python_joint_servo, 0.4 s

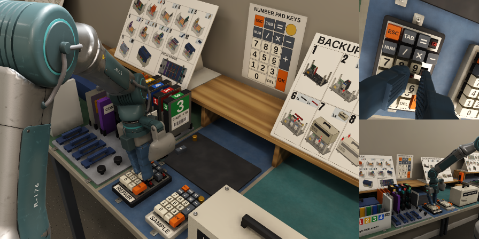R joints -36 22 112 -11 52 -142, 430 243 54, 2 -17 -98, 10 -98 17, 14. Torso joints 41. Base. Camera 72 -344 699, 52 64 -57, 78 -63 0
arm.servo_j([-0.628, 0.377, 1.956, -0.198, 0.901, -2.481])
arm.gripper.move(0.014)
torso.move(0.041)
base.move(0.000, 0.000, 0.000)

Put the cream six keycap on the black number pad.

arm.servo_j([-0.626, 0.390, 1.950, -0.198, 0.893, -2.479])
arm.gripper.move(0.009)
